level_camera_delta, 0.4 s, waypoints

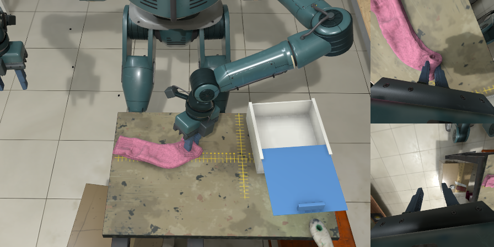R -426 833 730, -1 100 -1, 100 1 7, 46. L 14 976 649, -14 98 -11, 74 18 65, 13. Base. Camera 994, 0 81 59, 100 0 0

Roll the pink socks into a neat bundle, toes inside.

R500500499 L497503497500500500487 B500500500
